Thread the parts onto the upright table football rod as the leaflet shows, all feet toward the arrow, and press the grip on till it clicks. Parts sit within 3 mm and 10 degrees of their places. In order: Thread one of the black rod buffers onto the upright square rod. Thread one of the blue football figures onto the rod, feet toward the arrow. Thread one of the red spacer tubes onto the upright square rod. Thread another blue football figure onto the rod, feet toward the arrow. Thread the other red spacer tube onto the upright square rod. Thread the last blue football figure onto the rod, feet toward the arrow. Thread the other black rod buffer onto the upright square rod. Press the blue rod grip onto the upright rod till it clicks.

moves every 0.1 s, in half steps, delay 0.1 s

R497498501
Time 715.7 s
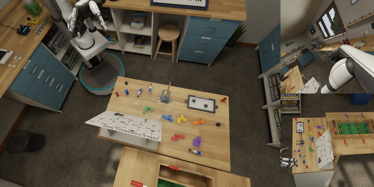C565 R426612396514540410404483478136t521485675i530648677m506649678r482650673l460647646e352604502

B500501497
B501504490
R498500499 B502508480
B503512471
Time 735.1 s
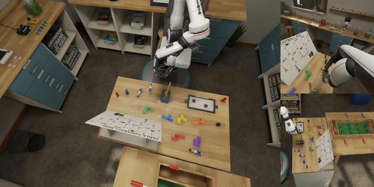C565 R525660358490591459401496516009t522545676i522586678m509564589r485561579l469559572e555606486

R558462477498496496500
R533480485
hold
R500498500
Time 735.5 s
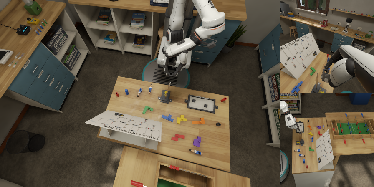C565 R533655354491591459401497515009t522545676i522586678m509564589r485561579l469559572e554605483

Rt502510498i502491497m500500499
R499498498t502506499i501494498
R500502485t501506499m500499500
R503506468m500499501
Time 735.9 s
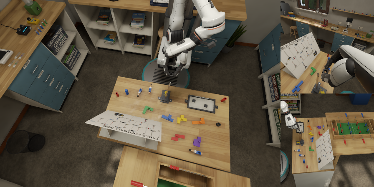C565 R533655352492591458401498515010t523544677i522586678m509564589r485561579l469559572e555605482

R504508461r500500501
R503506463t500508498
R497512479t501509498i501492498
R491518495t501511497i501491497m500501500r500500499
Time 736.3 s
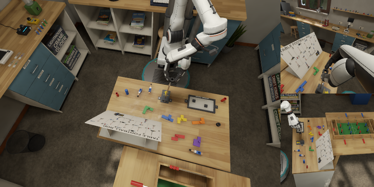C565 R533658346492591459401498515009t523545677i522586678m509563589r486561580l469559572e556604474

R486522504t501512497i501489497
R488520503t500507498i500494498m500501499r500501499
R495518503t500506499i501494499m499500500
R501520502m500500501
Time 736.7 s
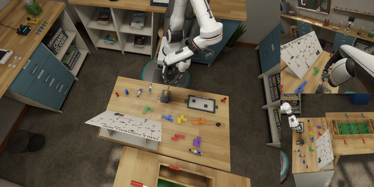C565 R532663346492591458401498515010t523544677i522587678m509564589r486561580l469559572e556604475

R501530502
R500542500r500499500l500500501
R498552501
R499560503
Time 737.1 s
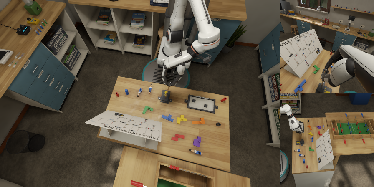C565 R532671346492591458401498515010t523544677i522587678m510564590r486561580l468559573e556604474

R499576503t501507498l501500500
R498590501
R498598501
R496598502t500508498i500495499r499501500
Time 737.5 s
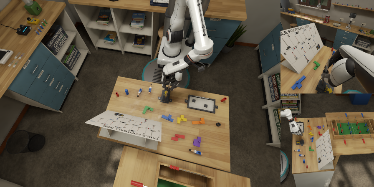C565 R532690346492590458401498515007t523545677i523584677m510564590r486560580l469559573e557604470

R496600502t500509497i500494498
R499600503t500507498i500497499r500500501l501500501
R499600503m500499502l501499502
R499596503t500508498i500496499m499499503r500499502
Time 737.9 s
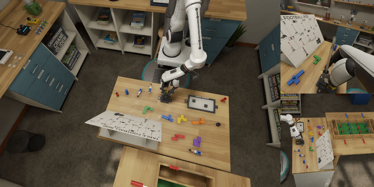C565 R532711346491590458401497515008t523545676i522584677m510564590r486561581l469559574e558604461

R499576503t501509498r500499502l501499502
R499552503t500507498m500500501
R499530503t500502500i500499500m501500499r500500499l500500499
R499516503t500499500i500501500r500501498
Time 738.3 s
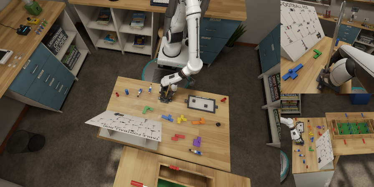C565 R532722346491590458401497515009t523544677i522585677m510563592r486560582l469558575e559605454

Rt500498500i500501500
Rt500499500i500501500
Rt500498500i500501500
Rt499495500i499506500m499500502r500499502l501500502
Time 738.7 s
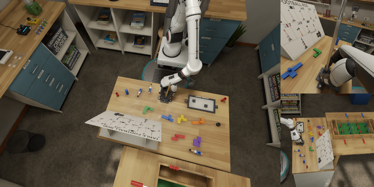C565 R532723346492591458401498515012t523542677i522587678m510563591r486560581l469558574e559605454

Rt499492500i499511500m499497505r500497504l500500504
Rt499495500i499509500m499499510r500496505l501499504
Rr500496505l501496505
R498494510500498500500m500501506r500498505l501497505
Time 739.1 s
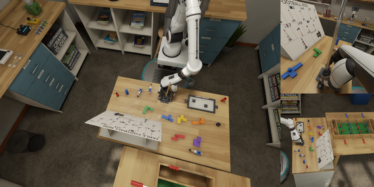C565 R532723346492591458401498515023t522535677i521598678m509561600r486556587l469556579e559605454

R498486529499496498500m500500503r500500503l501498504
R485478549501496497500m500500503r500500503
R463478559504494498500m500501503r500500502l501501502
R445480561505494497500r500501502
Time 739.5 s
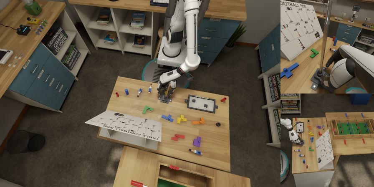C565 R527719357495591459401499510023t522535677i521598678m509562604r486555591l470555583e557604466

R432484558504502500500r500501502l500501502
R429488555501510502500
R429492555502512504500r500501502
R437496549502514504500
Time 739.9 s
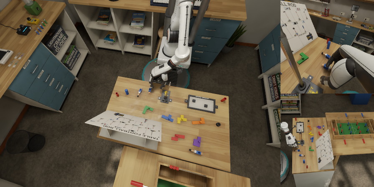C565 R511717369493592461401499516023t522535677i521598678m509562605r486557593l470555585e558605480

R447504538499512503500
R464508521499510503500
R482504508
hold
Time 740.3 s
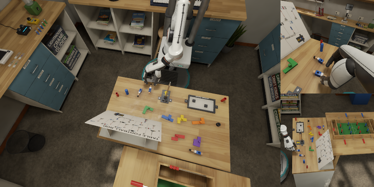C565 R505718373490591460402499521023t522535677i521598678m509562605r486557594l470555585e559605481

R500500500
hold
hold
hold
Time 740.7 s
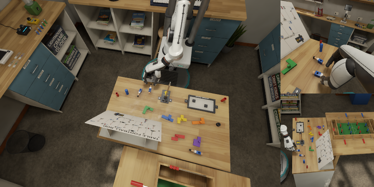C565 R505718373489591461402498521023t522535677i521598678m509562605r486557594l470555585e559605481

hold
R498500501
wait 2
R500500500
R499502498
R498514490
R497528479500498500500t500503500
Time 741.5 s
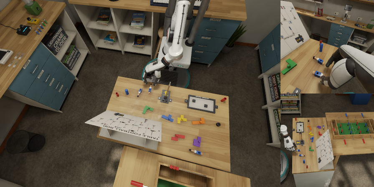C565 R505719372489591461402498521023t522535677i521598678m509562605r486557594l470555585e559604479

R497536475t500506500i500496500
R496534478
R496528482t499505500i500496500
R499522487t499505500i500496500
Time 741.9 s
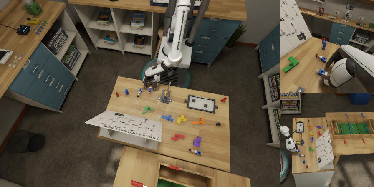C565 R504726368490592461402498520016t522541677i522595678m509562605r486557594l470555585e557604468

R499514494i500496500
R498506496t500505500i500496500
Rt500505500i500496500
Rt500505500i500496500
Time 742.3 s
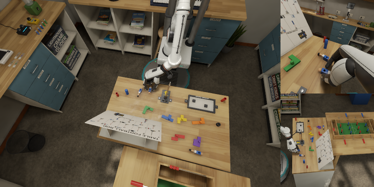C565 R504729366490591461402498520008t521547677i522590678m509562605r486557594l470555585e556604465

Rt500505500i500495500
Rt500505500i500495500
R501498502t500501500i500499500
R507480501498500501500t501506498i501495498m500500499r500500498l500500499
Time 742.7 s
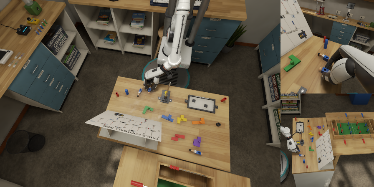C565 R504729366490591461402498520003t521550677i522587679m509562605r486557594l470555585e557604465

R513454500t501511496i502489496m500499495r500500496l501500496
R523428498497500504500t501515494i502486495
R531412495m500500495r500500496l501501496
R534402493499500503500t502515495m500500495r500500496l501501496
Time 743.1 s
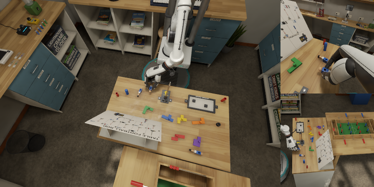C565 R508717366488590459402496521001t521552676i522585677m509562601r486557590l470555581e558604476

R537398494t502514496i502487496r499500496
R537400494502500499500m500500496r499501496l500501497
R536400492503500496500m500500496r500501496l500501497
R535398490502500495500
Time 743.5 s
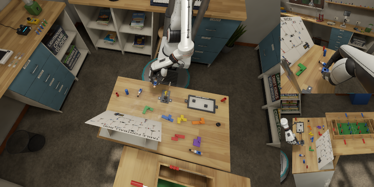C565 R517692364487590460402495521001t521552676i522585677m510562595r486558585l470557576e557606486

R536400492504502494500m500500496r500501496l500501497
R534400493
R533400491503500496500m500501497r499501497l500501498
R538400487501502497500
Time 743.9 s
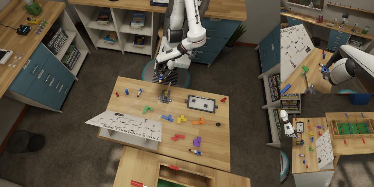C565 R525670363489592461403498523001t521552676i522585677m510562591r486558581l469558573e555606487

R541404483m499502498r499502499l500501499
R538426473500502500500
R534452464498502501500
R521478470r500502499
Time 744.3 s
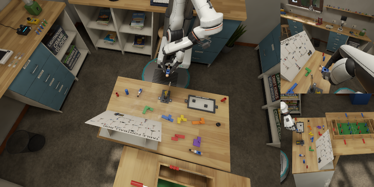C565 R533654357488591461403497525002t521552676i522585677m509564589r485560580l469559572e555605480

hold
hold
hold
R501502484500496500500
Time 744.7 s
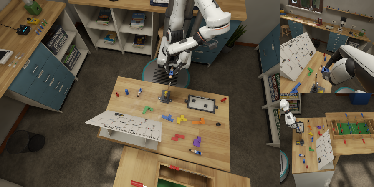C565 R534653356488591461403498525002t521552676i522585677m509564589r486561579l469560572e555604479

R505506467500494500500
R505510458500494500500
R503510463499494498500
R497514479
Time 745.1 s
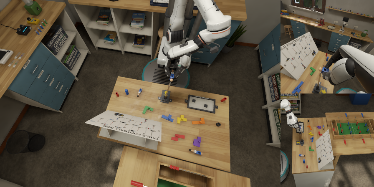C565 R535655348490592461402498520002t521552676i522585677m509564589r486561579l469560572e556604472

R489518496
R486520504
R489520505498500501500
R495518503
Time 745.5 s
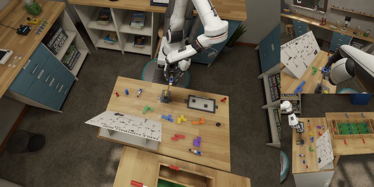C565 R533660347490591461402498520002t521552676i522585677m509564589r486561579l469560572e556604473

R501516502
R500512500
Rt503514496
hold
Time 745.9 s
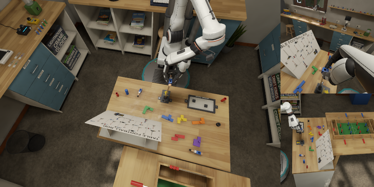C565 R533662347490591460402498520002t521552676i522585677m509564589r486561579l469560572e556604473

hold
R498510501500502500500
R498524501500504500500
R498534501500504500500
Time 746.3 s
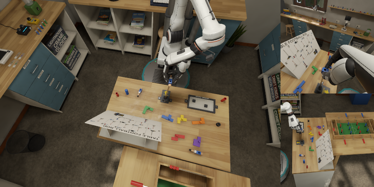C565 R533665347489591461402498521002t521551676i522585677m509564589r486561579l469560572e556604472

R498538501
R496550502500502500500
R496562502
R496574502
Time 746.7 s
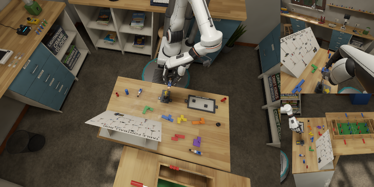C565 R533674347489591461403498523002t521551676i522585677m509564589r486561579l469560572e557604470

R498584501
R498588501
R496588502
R496588502
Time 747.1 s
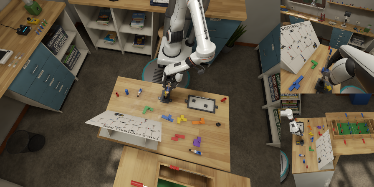C565 R533692347489591461403498523002t521551676i522585677m509564589r486561579l469560572e557604465

R498586501
R498584501
R496574502
R496558502
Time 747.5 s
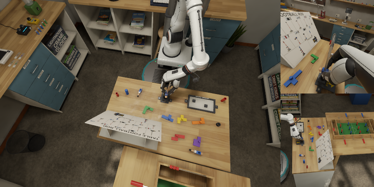C565 R533711347488591461403498523002t521551676i522585677m509564589r486561579l469560572e559604457

R498538501t502511497i501491498
R496520502t501504499i501497499
R496510502t500499500i500501500
Rt500499500
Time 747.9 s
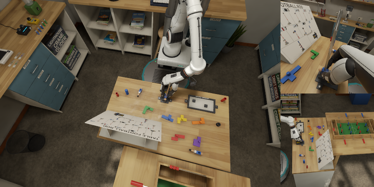C565 R533718347488591461403498523003t521550677i523585678m509564589r486561579l469560572e559605454

Rt499499500i499502500
Rt500498500i500503500
Rt500493500i499506500m500499502r500499502l500499502
Rt500486499i499511500m500500503l500500504
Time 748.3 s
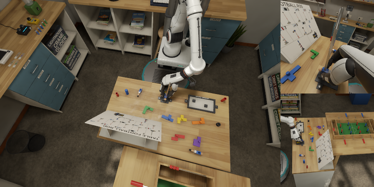C565 R533719347489591461403498523008t521547677i522588678m509564589r486561579l469559572e559605454

Rt500488499i499508500m500499507r500497508l500498505
Rt500494500m500498512r500498505l501497508
Rr500496506
R501498502m500502505r500497505l501500504
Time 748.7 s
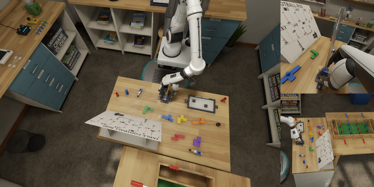C565 R533719347489591461403498523023t521535676i521598678m509562599r486558586l469556580e559605454

Rm500500503l501500502
Rm500500503r500500503l501500502
Rm500500503r500501502
R501486511498500501500m500500502r500501502l501499502
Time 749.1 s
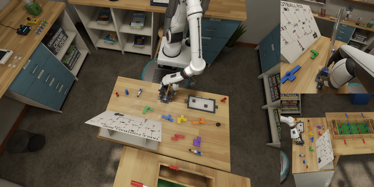C565 R533719347489591461403498523023t521536677i521598678m509562604r486556592l470556584e559605454

R504464527494500501500r500501502
R525454539491494500500
R555462543493486499500r500501501
R583478532498478496500
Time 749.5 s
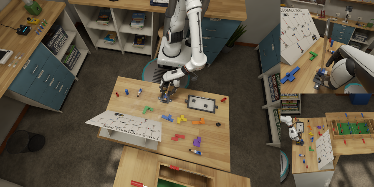C565 R539711354490589455402498518023t521536677i521598678m509562605r486557594l470555585e557604468

R599496518505472496500
R604508505507470497500
R606512495507470497500
R606510490507470497500
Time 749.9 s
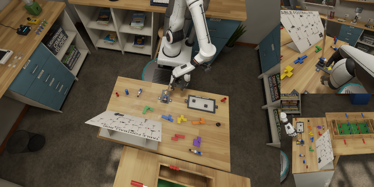C565 R562711356500590457400499498023t521536677i521598678m509562605r486557594l470555585e556604470

R608508490507470497500
R607506488505470497500
R605504484504472498500
R607502483501472497500
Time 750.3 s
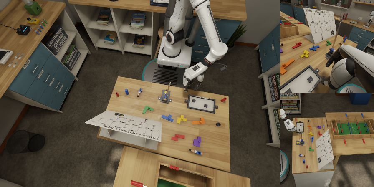C565 R583713354507592461402499479023t521536677i521598678m509562605r486557594l470555585e560604463

R607502483501474497500
R607500483501476497500
R608500485499476498500
R608500485497478499500
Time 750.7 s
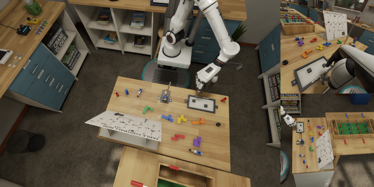C565 R610713350514592464408499460023t521536677i521598678m509562605r486557594l470555585e568605456

R607500483495478498500
R595502482495482498500
R579506485496486497500
R554506488496490497500
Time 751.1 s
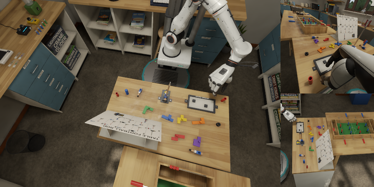C565 R631714346518591463414497450023t521536677i521598678m509562605r486557594l470555585e577608450

R523504494
hold
R498498501
hold
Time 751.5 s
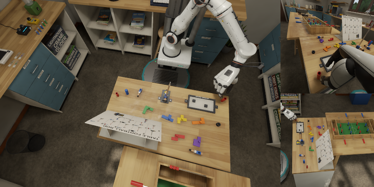C565 R634714345520591463415497448023t521536677i521598678m509562605r486557594l470555585e578608449

R503510496
R508530490
R513542485t500505500i500497500
R512546483
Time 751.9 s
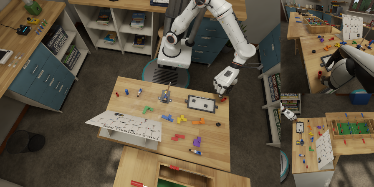C565 R636720343520591463415497448022t521537677i521597678m509562605r486557594l470555585e582610446

R509540487t500505500i500497500
R508530490t500504500i500496500
R504518494t500504500
R501510497t500504500i500496500
